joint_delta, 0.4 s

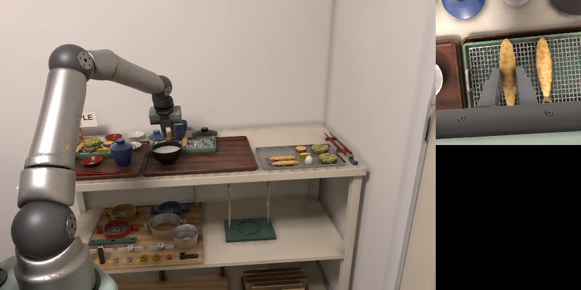R joints -47 38 -29 82 38 43 -43, 627 343 887, 31 31 -90, 72 -70 0, 20. Torso joints 383. Base. Camera -138 -672 1333, 66 65 -37, 69 -72 -4

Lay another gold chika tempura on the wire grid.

R512515525516516471474499 B500500500
